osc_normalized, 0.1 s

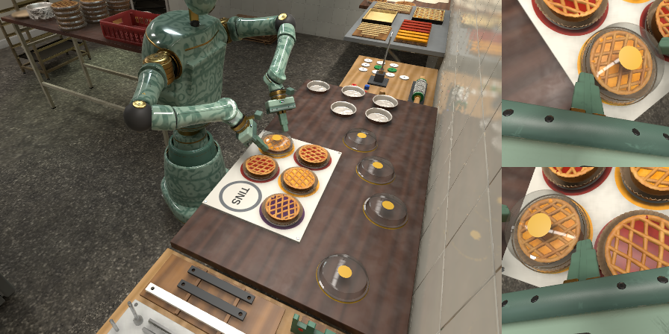R 535 -237 52, 60 27 -76, 42 -91 1, 0. L 560 -90 53, 46 -45 -77, -71 -71 0, 0. Base. Camera 905 -1116 790, -33 68 -66, 90 44 0

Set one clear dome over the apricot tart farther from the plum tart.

[0.000, -0.018, 0.006, 0.000, 0.000, 0.000, 1.00, 0.000, 0.013, 0.006, 0.000, 0.000, 0.000, 1.00, 0.000, 0.000, 0.000]
